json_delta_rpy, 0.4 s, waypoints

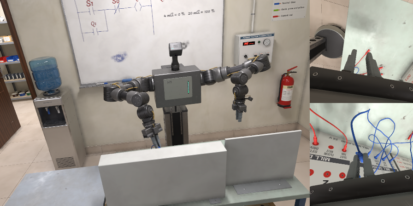R 631 -217 231, 32 24 -92, -59 80 0, 10. L 400 360 212, 0 0 -100, 100 0 0, 24. Base. Camera 1724 -261 960, -92 4 -39, 8 99 -9

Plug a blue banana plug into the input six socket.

{"right": {"position": {"x": 61.8, "y": 40.6, "z": -0.5}, "rotation": {"roll": 3.4, "pitch": -4.7, "yaw": -34.2}, "grip": 0.00}, "left": {"position": {"x": 0.3, "y": 0.6, "z": -0.4}, "rotation": {"roll": -0.1, "pitch": 0.0, "yaw": 0.0}}}
